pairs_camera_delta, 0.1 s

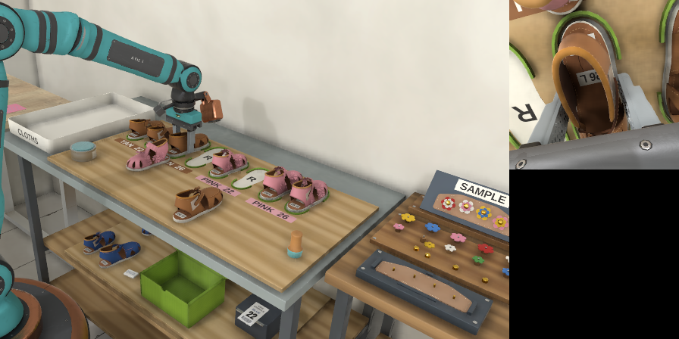R -222 -75 1548, -6 89 45, -78 -33 53, 49. Base. Camera 675, 7 -89 -45

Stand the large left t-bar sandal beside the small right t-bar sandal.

position x=+0 y=+0 z=+0 rotation rx=-0.1 ry=+0.0 rz=+0.0 grip=+14 | base forward=+0 left=+0 turn_left=+0.0
